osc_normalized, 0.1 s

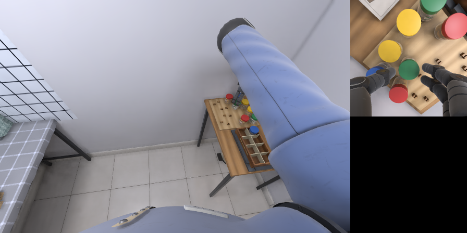R 899 -496 100, 0 -1 -100, -75 66 0, 57, tips 0 -40 176, 15 39 178, -15 39 178. Base. Camera 135 -7 894, 61 -1 -79, -2 -100 0

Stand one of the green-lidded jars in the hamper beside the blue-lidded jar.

[0.003, 0.000, -0.047, 0.000, 0.000, 0.000, 0.19, 0.000, 0.000, 0.000, 0.000, 0.000, 0.000, 0.000, 0.000, 0.000, 0.000, 0.000, 0.000]
